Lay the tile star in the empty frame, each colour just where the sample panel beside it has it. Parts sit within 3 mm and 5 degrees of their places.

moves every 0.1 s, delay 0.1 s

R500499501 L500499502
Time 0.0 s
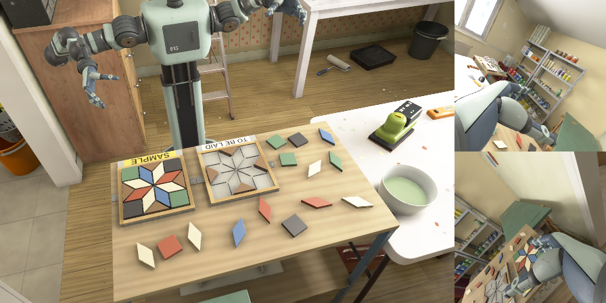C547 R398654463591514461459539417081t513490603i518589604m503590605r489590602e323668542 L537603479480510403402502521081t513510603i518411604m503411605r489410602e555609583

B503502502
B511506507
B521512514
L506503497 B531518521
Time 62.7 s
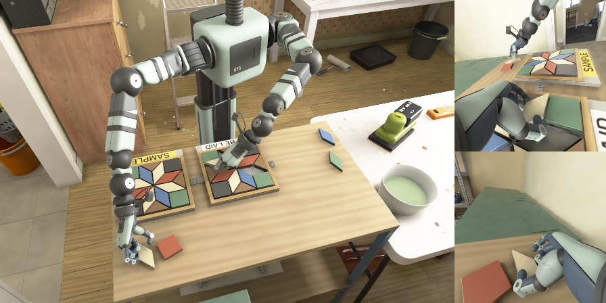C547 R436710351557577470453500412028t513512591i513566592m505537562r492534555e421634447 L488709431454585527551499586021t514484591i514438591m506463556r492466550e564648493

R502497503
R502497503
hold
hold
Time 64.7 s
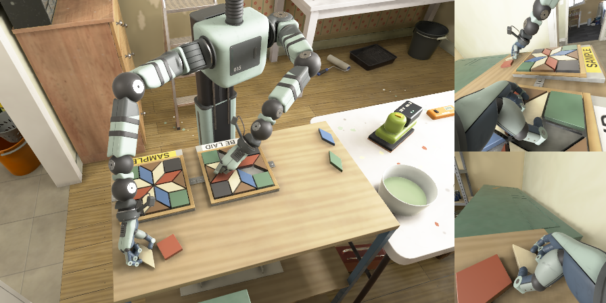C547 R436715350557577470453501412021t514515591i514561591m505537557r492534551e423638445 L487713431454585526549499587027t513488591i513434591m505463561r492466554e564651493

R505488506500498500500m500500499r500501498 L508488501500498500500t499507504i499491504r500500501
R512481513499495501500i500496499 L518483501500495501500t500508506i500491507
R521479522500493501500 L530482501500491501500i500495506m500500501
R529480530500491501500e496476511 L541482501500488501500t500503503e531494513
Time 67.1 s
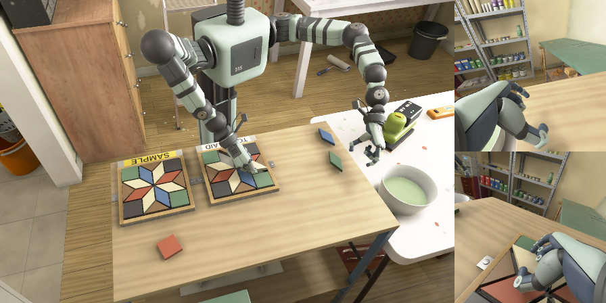C547 R517707426554583513524499403021t514516591i514562592m505537556r492535549e447609449 L603691419446578467448500585040t513497597i512424599m505463562r492466555e611642527

L508498501500496500500
hold
hold
R499499500
R498502500
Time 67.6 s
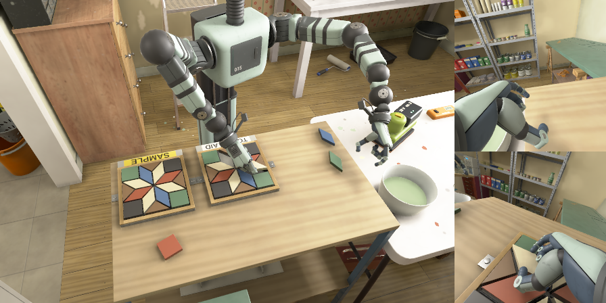C547 R517707426554583513525499403021t514516591i514562592m505537556r492535549e447608449 L605690419447578465445500584040t513497597i512424599m505463562r492466555e611642527

R498507499
R498509499
R499507500
R500505501t499501500i500498500
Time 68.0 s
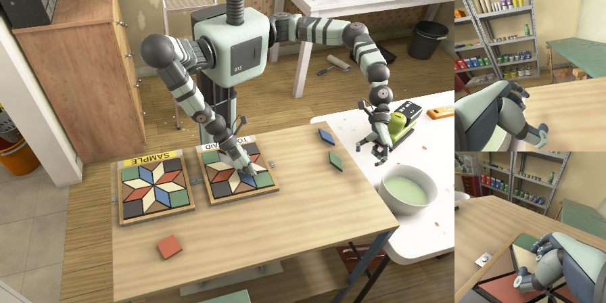C547 R516710426554583513525500403021t514516591i514562592m505537556r492535549e447612447 L605690419447578466445500584040t513497597i512424599m505463562r492466555e611642527

R501503502t499500500i500499500
Rt500499500i500501500
hold
Rt501498500i500502500
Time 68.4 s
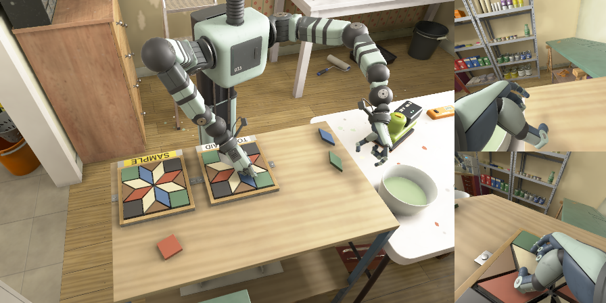C547 R517711426554583513525499403022t513515591i514562592m505537556r492535549e448612446 L605690419447578466445500584040t513497597i512424599m505463562r492466555e611642527

Rt500497500i500504500m500500503r500499503
Rm500500505r500499504
Rr500499504
Rm500500503r500500503
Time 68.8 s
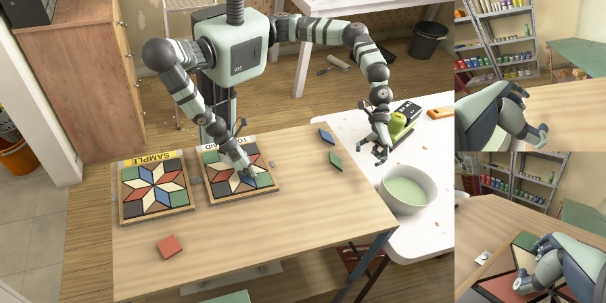C547 R517711426554583513525500403026t513512591i514566592m505537560r492534553e448612446 L605690419447578466445500584040t513497597i512424599m505463562r492466555e611642527

R500499501
R501498501m500500501
R504493504500498500500r500500501
R510487508500495500500
